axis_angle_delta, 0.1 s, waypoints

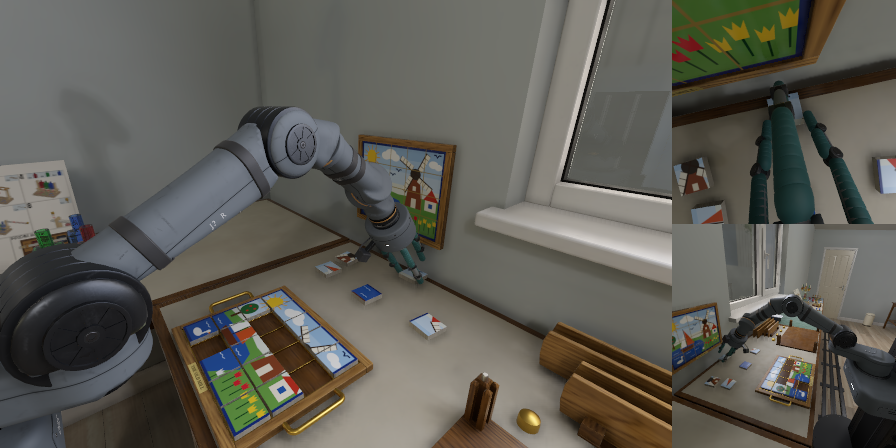R 843 -26 30, 57 -4 -82, 34 -90 29, 61. Base. Camera 218 -410 431, 63 68 -37, 73 -68 -1

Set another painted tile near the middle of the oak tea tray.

position: -3.4 0.4 2.7; rotation: 0.89 -0.37 -0.25 0.3; gripper: 5.7
base: 0.0 0.0 0.0
